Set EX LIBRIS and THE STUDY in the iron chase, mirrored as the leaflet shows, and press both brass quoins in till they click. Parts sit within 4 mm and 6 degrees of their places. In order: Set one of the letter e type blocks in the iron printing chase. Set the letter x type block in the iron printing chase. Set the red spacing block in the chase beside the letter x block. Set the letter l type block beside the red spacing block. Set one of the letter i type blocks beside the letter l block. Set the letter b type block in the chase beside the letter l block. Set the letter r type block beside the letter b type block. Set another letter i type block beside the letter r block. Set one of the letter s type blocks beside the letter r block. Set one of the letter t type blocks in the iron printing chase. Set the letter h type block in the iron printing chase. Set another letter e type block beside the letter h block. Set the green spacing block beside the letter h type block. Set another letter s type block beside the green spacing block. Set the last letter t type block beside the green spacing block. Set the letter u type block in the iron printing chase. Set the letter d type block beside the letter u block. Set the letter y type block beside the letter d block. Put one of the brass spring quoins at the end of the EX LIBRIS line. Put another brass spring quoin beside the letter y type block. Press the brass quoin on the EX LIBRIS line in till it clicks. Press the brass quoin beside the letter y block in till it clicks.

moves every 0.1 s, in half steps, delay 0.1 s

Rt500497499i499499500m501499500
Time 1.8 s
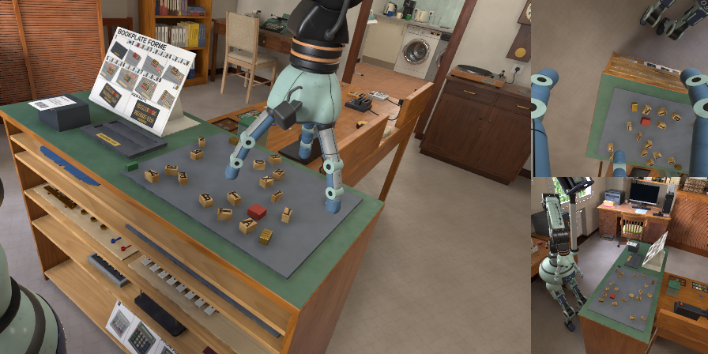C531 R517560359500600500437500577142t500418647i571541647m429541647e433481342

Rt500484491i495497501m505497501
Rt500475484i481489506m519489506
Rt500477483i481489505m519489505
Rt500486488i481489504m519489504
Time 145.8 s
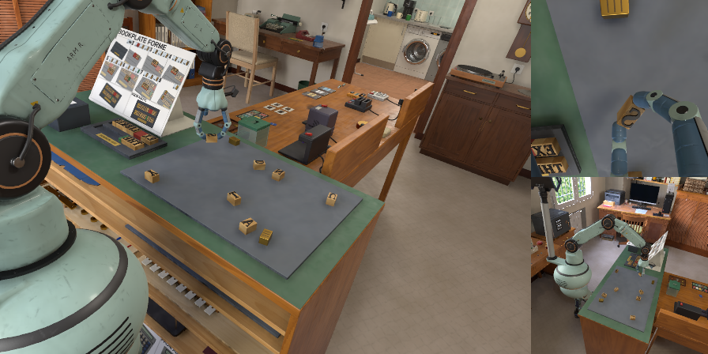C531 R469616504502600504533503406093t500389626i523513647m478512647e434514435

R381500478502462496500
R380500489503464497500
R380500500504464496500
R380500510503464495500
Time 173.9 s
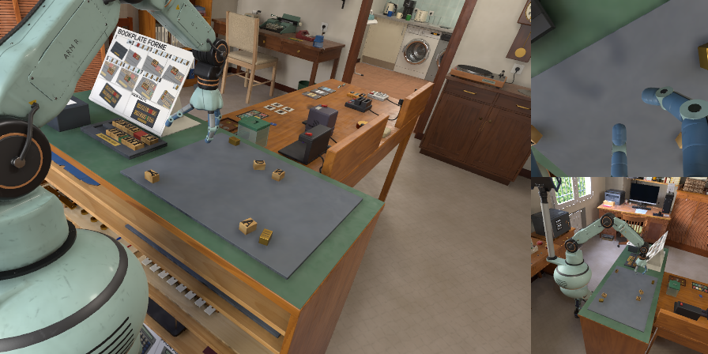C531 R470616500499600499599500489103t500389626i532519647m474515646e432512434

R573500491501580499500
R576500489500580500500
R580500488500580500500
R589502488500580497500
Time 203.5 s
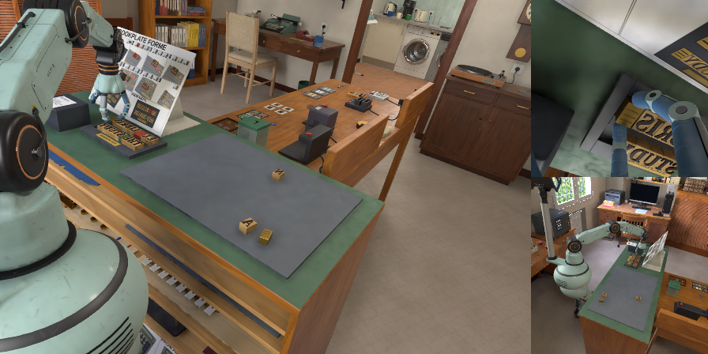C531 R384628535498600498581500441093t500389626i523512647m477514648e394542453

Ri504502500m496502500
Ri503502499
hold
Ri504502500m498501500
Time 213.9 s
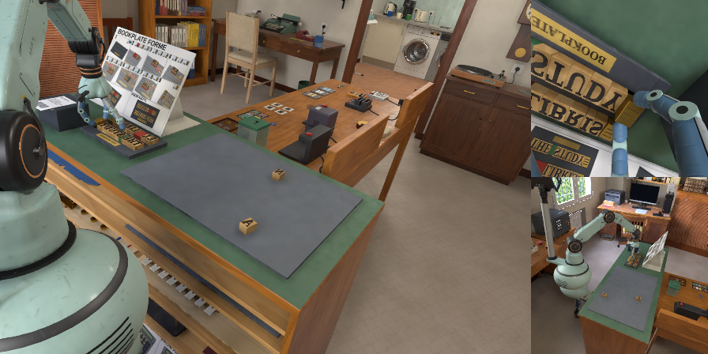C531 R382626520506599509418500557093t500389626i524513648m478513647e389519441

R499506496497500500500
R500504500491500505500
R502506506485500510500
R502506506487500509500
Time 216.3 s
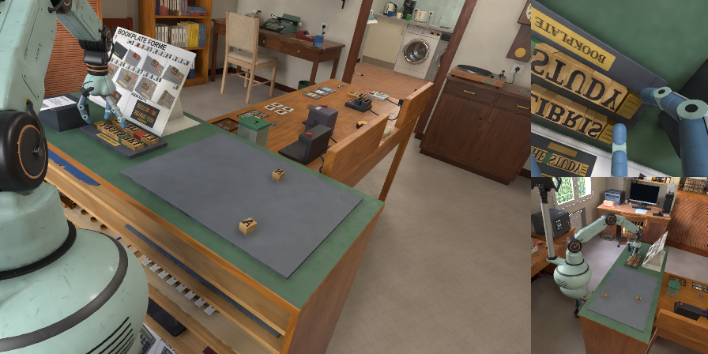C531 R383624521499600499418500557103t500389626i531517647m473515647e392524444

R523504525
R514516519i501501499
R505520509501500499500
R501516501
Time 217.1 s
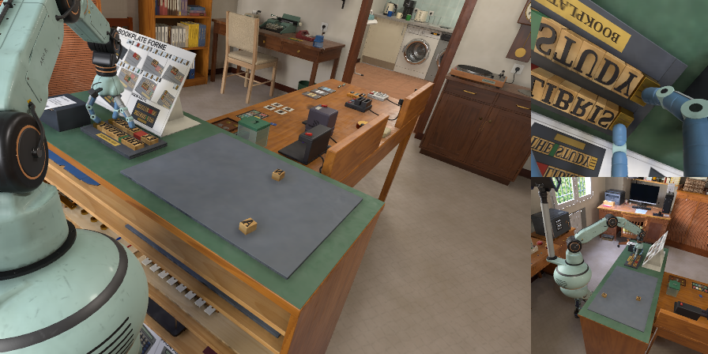C531 R387626526500600500418500558103t500389626i533518646m474515646e394528447

R499480499i499502501
R499472499i499500500
R500476500i500499500
R500484500
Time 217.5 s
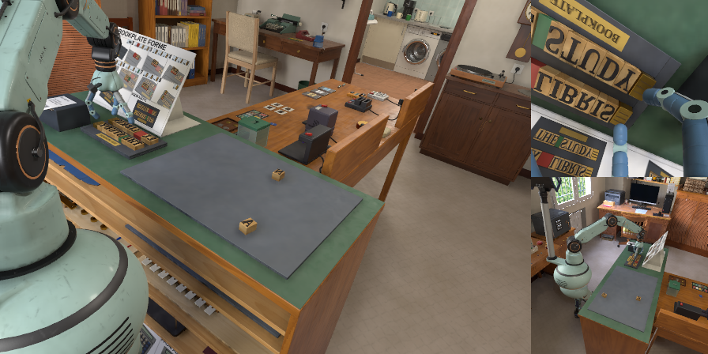C531 R387621526500600500418500558104t500389626i532520647m474516647e394526446

R500492500
hold
hold
hold
R500482500t500524516i522512500m472515500
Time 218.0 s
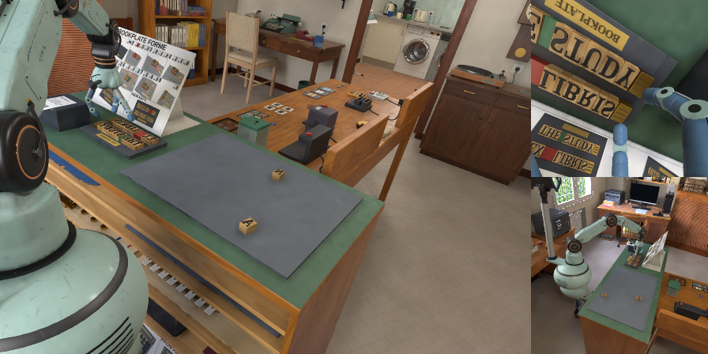C531 R387620526500600500418500558104t500389626i532519647m474516647e394525446

R500460500t500546520m472515499
R500432494t500542515
R502414485t500524504
R505402469t500508501
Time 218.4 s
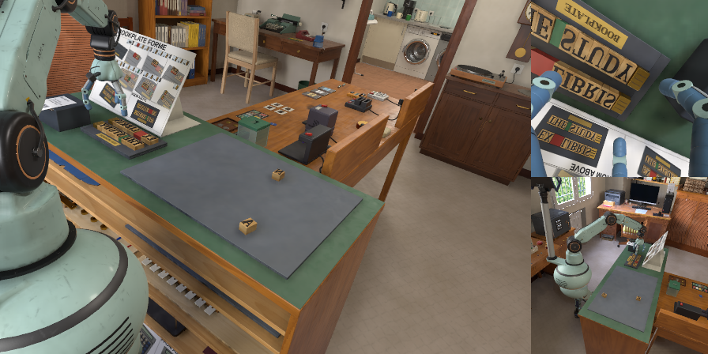C531 R387614526500600500418500558112t500422645i550529648m451528648e394521443

R507402454
R508412442
R508426440
R508446452
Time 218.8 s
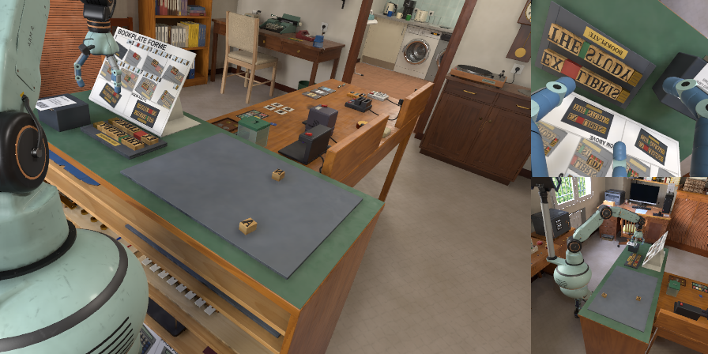C531 R388591516500600501418500558109t500437647i554531647m446531646e395507432

R506468471
R502486487
hold
hold
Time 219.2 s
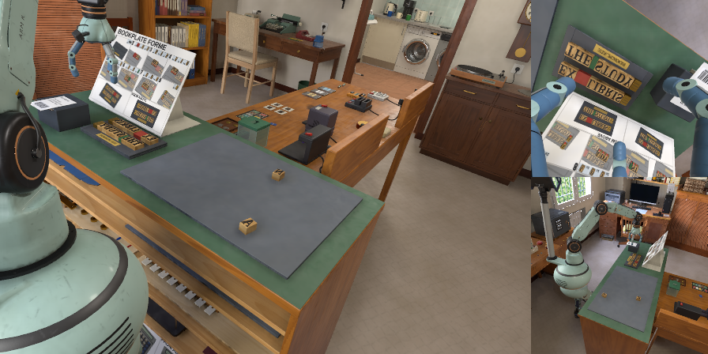C531 R389582509500600500418500558109t500437647i554531647m446531646e396500424

hold
hold
hold
hold
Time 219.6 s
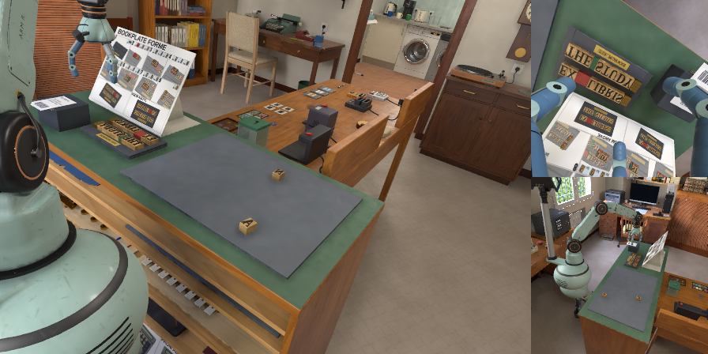C531 R389582509500600500418500558109t500437647i554531647m446531646e395500425

hold
hold
hold
hold
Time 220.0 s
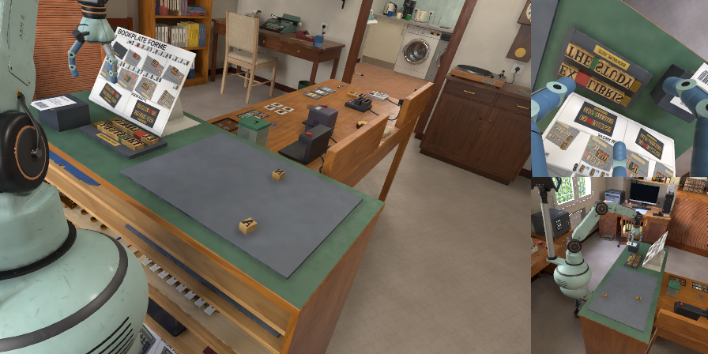C531 R389582509500600500418500558109t500437647i554531647m446531646e395500425

done
